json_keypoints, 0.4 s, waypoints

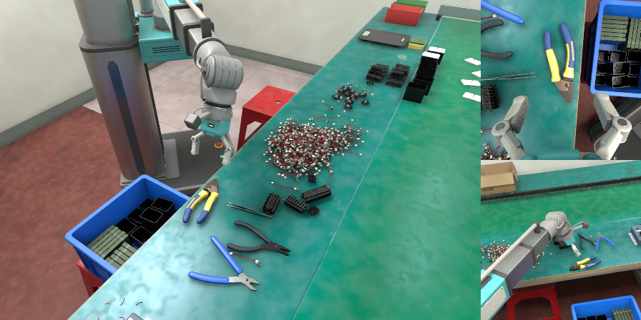R 75 -756 861, -26 -32 -91, -78 63 0, 70. Camera 21 -1327 1343, 16 74 -65, 98 -22 -1
{"arm": {"points": [106.1, -717.5, 970.9, 109.9, -784.0, 861.4, 40.0, -727.5, 861.5]}}

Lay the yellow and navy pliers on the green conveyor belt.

{"arm": {"points": [107.5, -715.4, 922.9, 110.2, -783.2, 814.3, 40.3, -726.8, 814.4]}}
